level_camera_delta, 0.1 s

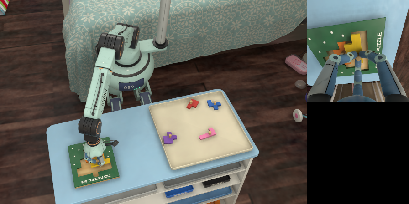R -236 1396 865, 1 100 -1, -36 -1 -93, 8, tips 0 -10 146, 10 6 146, -11 7 146. Base. Camera 1453, 1 75 66, 100 -1 0

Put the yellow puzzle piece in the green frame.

R500506500500500500492t500515491i480488487m519488488 B500500500
